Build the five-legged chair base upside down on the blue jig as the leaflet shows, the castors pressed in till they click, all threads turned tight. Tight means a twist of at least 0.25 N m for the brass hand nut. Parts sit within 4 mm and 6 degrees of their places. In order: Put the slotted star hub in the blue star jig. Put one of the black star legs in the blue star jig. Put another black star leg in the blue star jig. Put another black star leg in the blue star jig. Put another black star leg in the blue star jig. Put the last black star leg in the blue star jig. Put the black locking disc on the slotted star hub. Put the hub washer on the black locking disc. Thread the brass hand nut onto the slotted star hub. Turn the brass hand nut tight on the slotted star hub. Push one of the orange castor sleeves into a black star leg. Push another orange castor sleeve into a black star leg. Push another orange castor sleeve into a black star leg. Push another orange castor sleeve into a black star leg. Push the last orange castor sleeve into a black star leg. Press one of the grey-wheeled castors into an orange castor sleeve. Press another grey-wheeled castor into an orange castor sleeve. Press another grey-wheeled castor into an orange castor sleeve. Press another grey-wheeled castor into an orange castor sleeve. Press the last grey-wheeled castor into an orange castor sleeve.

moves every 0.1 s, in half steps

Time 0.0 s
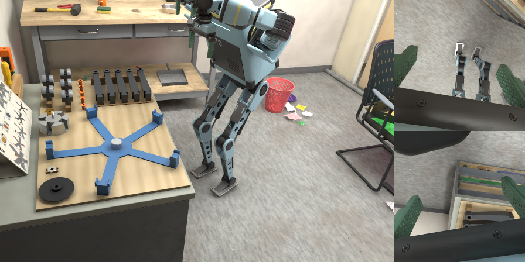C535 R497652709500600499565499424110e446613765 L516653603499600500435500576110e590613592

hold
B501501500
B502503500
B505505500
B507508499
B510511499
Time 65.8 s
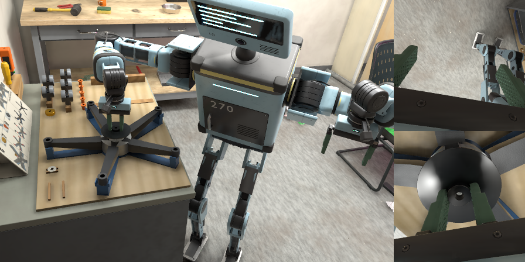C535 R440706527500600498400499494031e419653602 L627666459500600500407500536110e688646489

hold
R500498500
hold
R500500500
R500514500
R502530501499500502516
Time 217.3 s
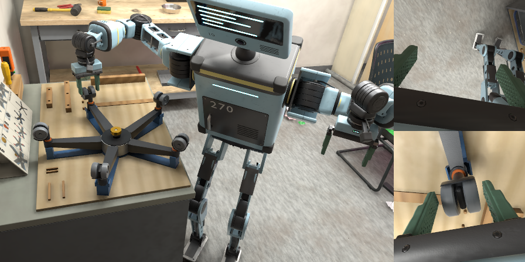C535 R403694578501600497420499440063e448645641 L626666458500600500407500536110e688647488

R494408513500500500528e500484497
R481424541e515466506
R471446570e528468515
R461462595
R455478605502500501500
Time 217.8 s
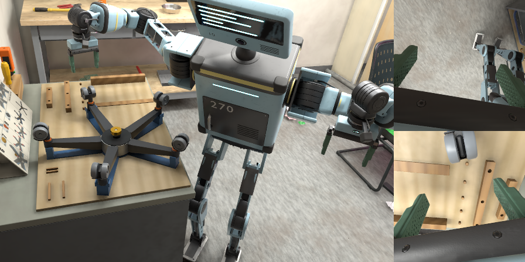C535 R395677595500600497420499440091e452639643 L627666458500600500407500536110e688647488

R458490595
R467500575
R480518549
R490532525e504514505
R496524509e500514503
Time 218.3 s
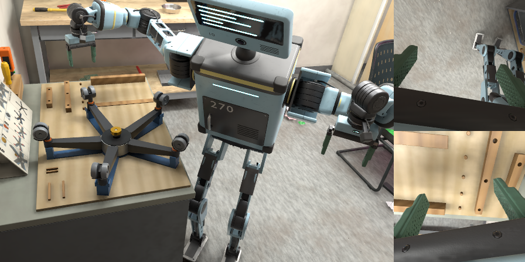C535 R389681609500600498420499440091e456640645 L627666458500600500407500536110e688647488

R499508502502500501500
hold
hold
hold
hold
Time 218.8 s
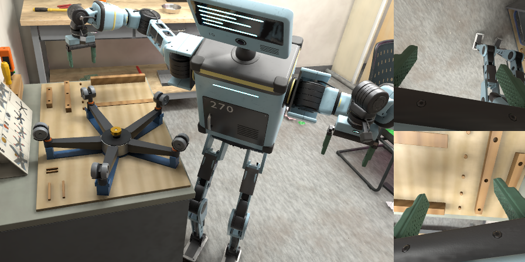C535 R389681609499600498420499440091e456640646 L627666458500600500407500536110e688647488

hold
hold
hold
hold
hold
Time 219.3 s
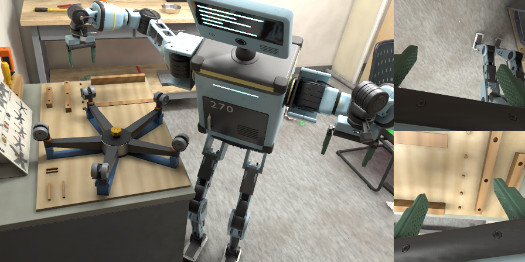C535 R389681609499600498420499440091e456640646 L627666458500600500407500536110e688647488

done
